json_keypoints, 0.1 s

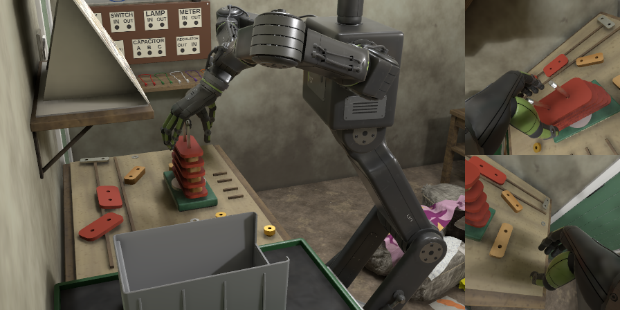R 407 -146 117, 0 0 -100, 100 -7 0, 44, tips 15 17 124, 21 77 126, 4 76 125, -12 77 122, -28 79 109. L 450 107 167, 0 0 -100, -99 -15 0, 78, tips 15 0 124, 21 -93 126, 4 -93 125, -13 -94 122, -27 -93 108. Base. Camera 494 1281 630, -12 -91 -40, -99 13 -1
{"right": {"points": [406.7, -145.6, 236.9, 375.3, -143.4, 116.7, 439.2, -148.2, 117.0], "thumb": [15.3, 17.4, 124.3], "index": [21.0, 76.6, 125.8], "middle": [4.1, 76.3, 125.3], "ring": [-12.3, 77.2, 121.8], "little": [-27.8, 78.9, 109.3]}, "left": {"points": [450.3, 106.1, 286.5, 401.8, 99.2, 166.5, 499.0, 114.0, 166.6], "thumb": [15.2, 0.1, 124.4], "index": [21.1, -93.2, 125.8], "middle": [3.9, -93.2, 125.3], "ring": [-12.7, -93.9, 121.7], "little": [-27.0, -92.9, 107.8]}, "base": [0.0, 0.0, 0.000]}

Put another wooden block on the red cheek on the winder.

{"right": {"points": [409.0, -137.1, 233.8, 378.1, -130.8, 113.7, 440.6, -143.8, 113.9], "thumb": [14.9, 16.7, 124.3], "index": [21.0, 76.4, 125.8], "middle": [4.1, 77.1, 125.4], "ring": [-12.4, 77.4, 121.7], "little": [-27.2, 78.8, 109.3]}, "left": {"points": [453.5, 143.9, 302.6, 404.4, 138.3, 182.6, 502.5, 150.6, 182.6], "thumb": [15.4, -0.2, 124.3], "index": [21.0, -93.1, 125.8], "middle": [3.9, -93.0, 125.3], "ring": [-12.6, -93.2, 121.7], "little": [-27.3, -95.0, 107.5]}, "base": [0.0, -0.1, 0.000]}
